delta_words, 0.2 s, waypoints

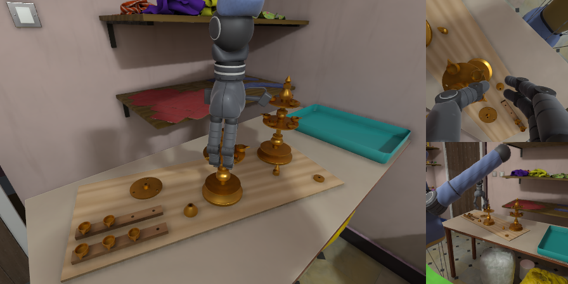R 34 270 423, 1 100 1, -26 1 -97, 29, tips 0 -27 177, 15 25 178, -15 25 178. Camera 478, 1 49 87, 100 -2 0

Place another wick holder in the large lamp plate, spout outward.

R left 45 down 19 near 14 tipnear 1 cw 12 close 1t500500500i500499500m500499500
